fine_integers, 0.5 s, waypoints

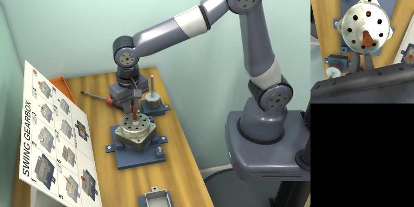R 505 67 84, -1 -1 -100, 79 61 -1, 14. Base. Camera 417 885 791, 1 -77 -63, -100 0 -1
50504,6735,8382,-13796,-28181,219,1362,0,0,0

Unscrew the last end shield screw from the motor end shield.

50087,6661,8391,-24061,-20186,177,1362,-7,9,0
